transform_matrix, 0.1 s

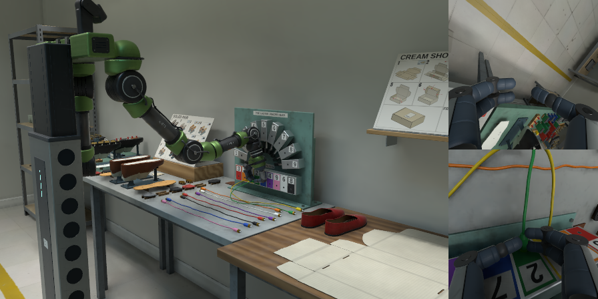R 724 -240 72, 13 35 -93, -10 94 34, 4, tips 0 -10 126, 12 11 131, -12 11 131. L 142 703 141, -13 45 -88, -45 76 46, 23, tips 0 20 130, 12 -19 130, -12 -19 130. Base. Camera -634 -1623 564, 64 75 -17, 76 -65 -1
right matrix: -0.986 -0.097 0.134 0.724 -0.045 0.936 0.348 -0.240 -0.159 0.337 -0.928 0.072; gripper: 0.004; thumb: 0.000 -0.010 0.126; index: 0.012 0.011 0.131; middle: -0.012 0.011 0.131
left matrix: -0.882 -0.452 -0.134 0.142 -0.461 0.764 0.452 0.703 -0.102 0.460 -0.882 0.141; gripper: 0.023; thumb: 0.000 0.020 0.130; index: 0.012 -0.019 0.130; middle: -0.012 -0.019 0.130
base: 0.000 0.000 0.000

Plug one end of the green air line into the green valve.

right matrix: -0.986 -0.097 0.135 0.725 -0.044 0.936 0.348 -0.241 -0.160 0.337 -0.928 0.075; gripper: 0.022; thumb: 0.000 -0.021 0.130; index: 0.012 0.020 0.130; middle: -0.012 0.020 0.130
left matrix: -0.882 -0.452 -0.135 0.142 -0.461 0.764 0.451 0.703 -0.101 0.460 -0.882 0.141; thumb: 0.000 0.021 0.130; index: 0.012 -0.020 0.130; middle: -0.012 -0.020 0.130
